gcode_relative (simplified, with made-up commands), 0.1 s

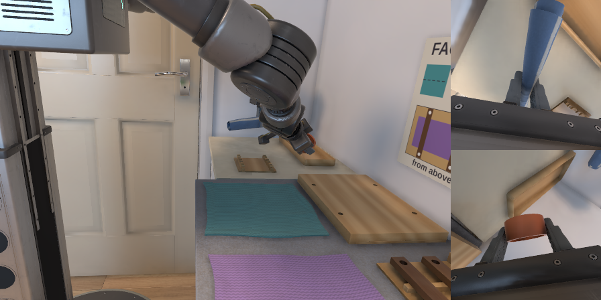R 648 134 98, 64 62 -46, -29 74 61, 60. L 584 412 92, 0 0 -100, 40 -92 0, 14. Base. Camera 267 -686 335, 15 94 -30, 99 -15 5

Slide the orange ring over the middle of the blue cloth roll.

T1 G91 G1 X-5.2 Y0.4 Z5.3 A5.3 B2.0 C-2.3 S50.6
T2 G91 G1 X1.9 Y-7.1 Z5.3 A-0.1 B-0.5 C5.5 S0.3
